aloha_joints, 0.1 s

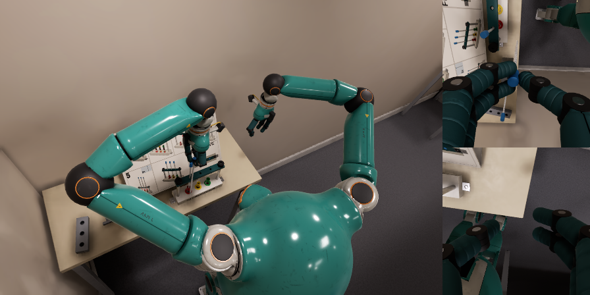R joints 111 58 -81 103 112 -89 138, 420 -121 1095, -1 0 -100, 34 -94 0, 34, tips 0 -26 145, 12 25 147, -12 25 146. L joints 116 78 -63 121 -50 104 -96, 288 191 1207, 0 0 -100, -99 -12 0, 1, tips 0 10 145, 12 -8 146, -12 -8 146. Torso joints 486. Base. Camera -137 381 1888, 52 -33 -79, -37 -92 14
[2.029, 1.356, -1.097, 2.120, -0.881, 1.809, -1.676, 0.01, 0.000, 0.010, 0.145, 0.012, -0.008, 0.146, -0.012, -0.008, 0.146, 1.931, 1.016, -1.408, 1.804, 1.950, -1.560, 2.415, 0.27, 0.000, -0.026, 0.145, 0.012, 0.025, 0.147, -0.012, 0.025, 0.146, 0.486, 0.000, 0.000, 0.000]

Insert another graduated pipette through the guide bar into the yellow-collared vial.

[2.057, 1.213, -1.122, 1.967, -0.922, 1.831, -1.674, 0.00, 0.000, 0.006, 0.143, 0.012, -0.005, 0.145, -0.012, -0.005, 0.145, 1.930, 1.015, -1.409, 1.804, 1.950, -1.558, 2.415, 0.27, 0.000, -0.026, 0.145, 0.012, 0.025, 0.146, -0.012, 0.025, 0.146, 0.487, 0.000, 0.000, 0.000]
